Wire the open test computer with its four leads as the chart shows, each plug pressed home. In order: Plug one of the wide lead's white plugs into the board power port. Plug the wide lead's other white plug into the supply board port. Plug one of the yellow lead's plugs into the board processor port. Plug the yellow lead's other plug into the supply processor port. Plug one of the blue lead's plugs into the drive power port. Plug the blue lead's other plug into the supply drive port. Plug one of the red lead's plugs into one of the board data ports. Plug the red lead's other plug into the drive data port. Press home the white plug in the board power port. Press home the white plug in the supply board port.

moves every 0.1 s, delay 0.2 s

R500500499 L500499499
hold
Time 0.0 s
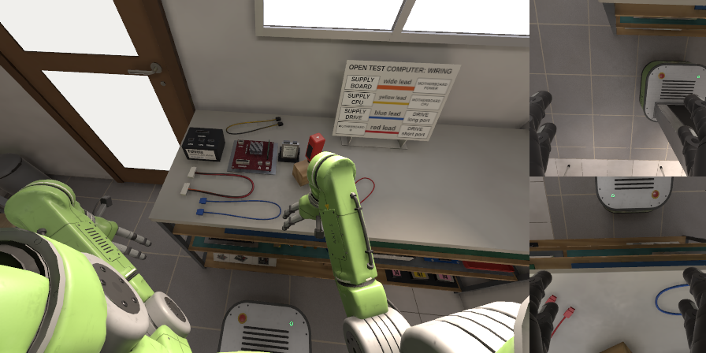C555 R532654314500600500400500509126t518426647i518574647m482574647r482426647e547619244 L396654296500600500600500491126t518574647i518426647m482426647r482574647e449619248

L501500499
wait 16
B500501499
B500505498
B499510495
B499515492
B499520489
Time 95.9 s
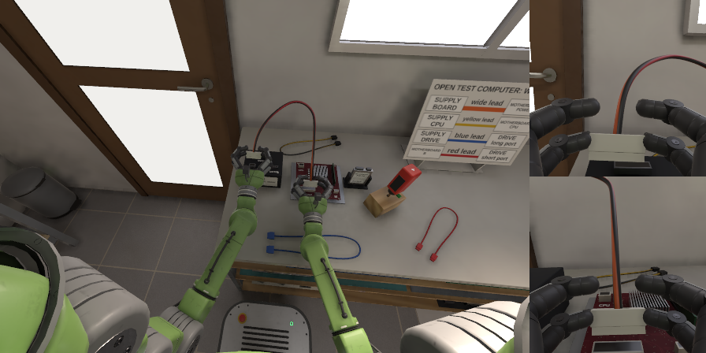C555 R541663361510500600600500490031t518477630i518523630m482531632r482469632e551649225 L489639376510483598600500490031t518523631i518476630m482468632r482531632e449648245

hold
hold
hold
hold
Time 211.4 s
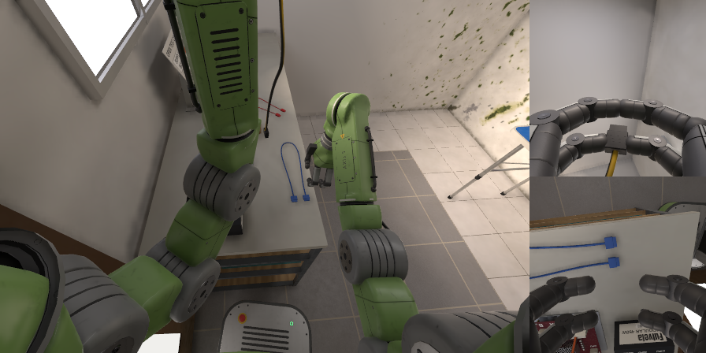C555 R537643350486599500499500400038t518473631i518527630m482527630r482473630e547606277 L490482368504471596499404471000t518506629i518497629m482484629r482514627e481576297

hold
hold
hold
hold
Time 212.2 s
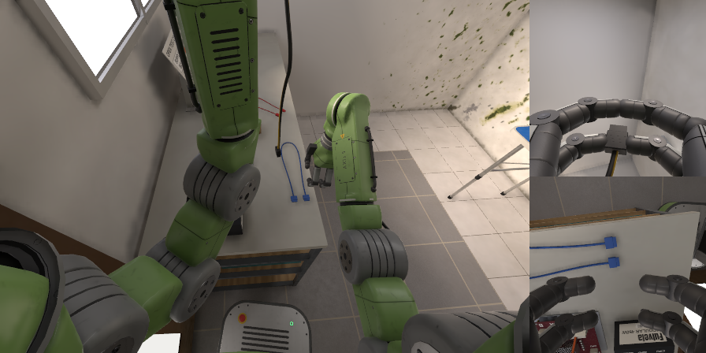C555 R537643350486599500499500400038t518473631i518527630m482527630r482473630e547606277 L490482368505471596499404471000t518506629i518497629m482484629r482514627e481576297

hold
hold
hold
hold
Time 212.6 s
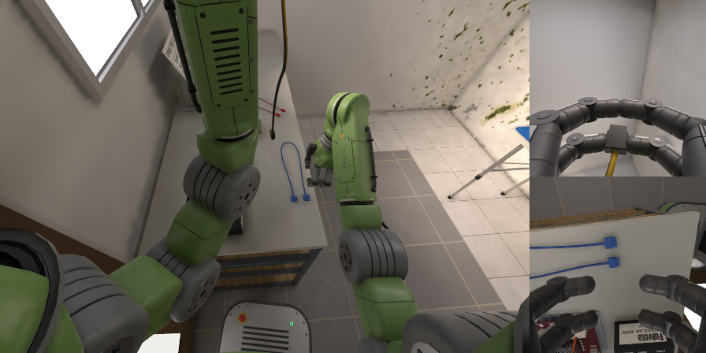C555 R537643350486599500499500400038t518473631i518527630m482527630r482473630e547606277 L490482368504471596499404471000t518506629i518497629m482484629r482514627e481576297

hold
hold
hold
hold
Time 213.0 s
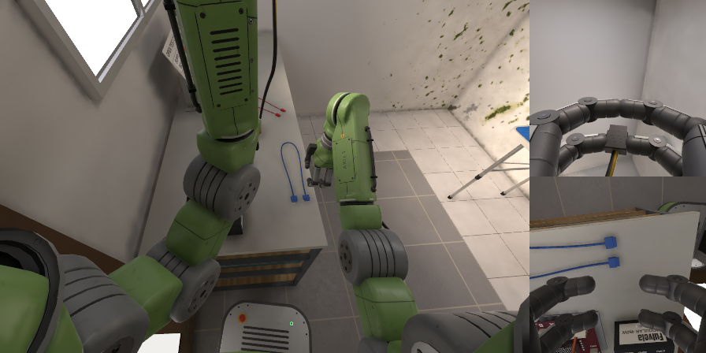C555 R537643350486599500499500400038t518473631i518527630m482527630r482473630e547606277 L490482368505471596499404471000t518506629i518497629m482484629r482514627e481576297

hold
hold
hold
hold
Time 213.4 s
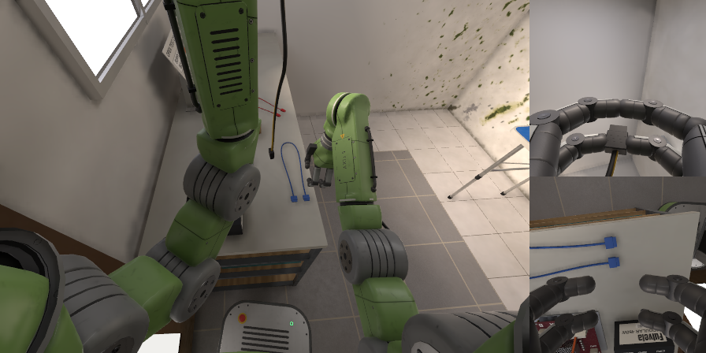C555 R537643350486599500499500400038t518473631i518527630m482527630r482473630e547606277 L490482368505471596499404471000t518506629i518497629m482484629r482514627e481576297

hold
hold
hold
hold
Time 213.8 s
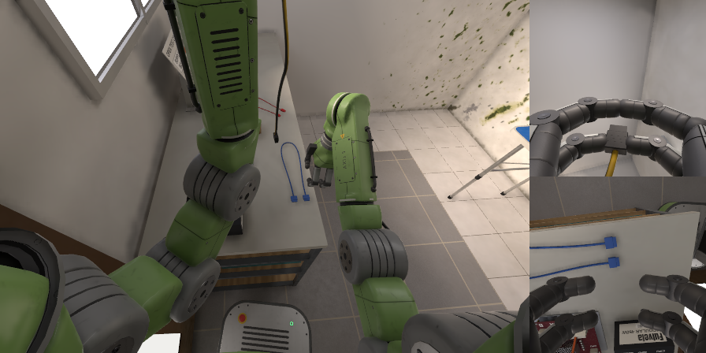C555 R537643350486599500499500400038t518473631i518527630m482527630r482473630e547606277 L490482368504471596499404471000t518506629i518497629m482484629r482514627e481576297

hold
hold
hold
hold
